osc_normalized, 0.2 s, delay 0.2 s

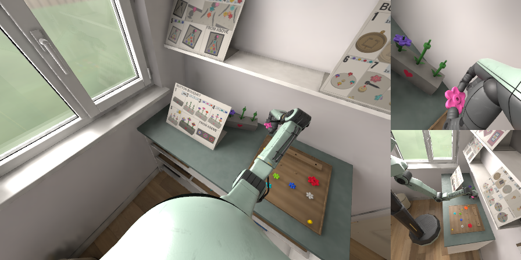R 669 -442 983, 11 -3 -99, 96 -24 12, 22, tips 23 28 128, 23 84 130, 8 54 76, -13 51 68. Base. Camera 107 -1 1618, 64 0 -77, 0 -100 0

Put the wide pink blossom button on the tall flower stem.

[0.247, 0.160, 0.096, -0.015, -0.028, -0.014, 0.88, 0.000, 0.000, 0.000, 0.000, 0.000, 0.000, 0.000, 0.000, 0.000, 0.000, 0.000, 0.000, 0.000, 0.000, 0.000]
